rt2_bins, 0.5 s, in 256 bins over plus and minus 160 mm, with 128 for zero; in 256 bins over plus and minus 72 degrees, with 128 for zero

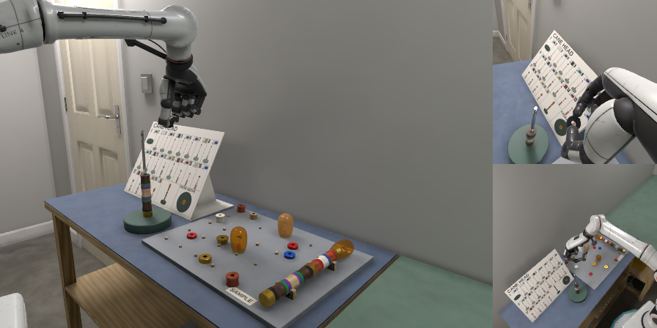R 579 229 301, -18 16 -97, 68 74 0, 10, tips 24 43 155, 25 85 157, 9 64 89, -14 60 80, -31 59 73. Base. Camera 220 -689 429, 54 80 -24, 83 -56 0

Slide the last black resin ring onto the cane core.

0 100 157 127 129 128 136 255 129 127 129 128 128 128 128 128 128 128 128 128 128 128 128 128 128 128
